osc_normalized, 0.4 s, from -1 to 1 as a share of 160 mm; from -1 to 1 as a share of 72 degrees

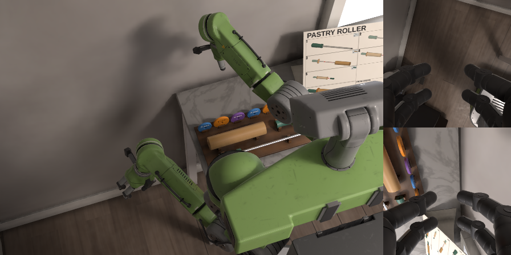R 661 13 333, 22 -25 -94, 97 -7 24, 23, tips 18 -19 146, 18 20 147, -18 20 147, -18 -20 147. L 371 429 169, 10 29 -95, 31 -92 -25, 39, tips 18 28 146, 18 -28 147, -18 -28 147, -18 28 147. Base. Camera -333 400 1710, 48 -12 -87, -30 -95 -3

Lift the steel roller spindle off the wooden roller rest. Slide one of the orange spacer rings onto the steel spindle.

[0.080, -0.009, -0.122, -0.347, -0.103, 0.332, 0.63, 0.000, 0.000, 0.000, 0.000, 0.000, 0.000, 0.000, 0.000, 0.000, 0.000, 0.000, 0.000, 0.401, -0.105, -0.117, 0.221, -0.156, -0.093, 0.38, 0.000, 0.000, 0.000, 0.000, 0.000, 0.000, 0.000, 0.000, 0.000, 0.000, 0.000, 0.000, 0.000, 0.000, 0.000]
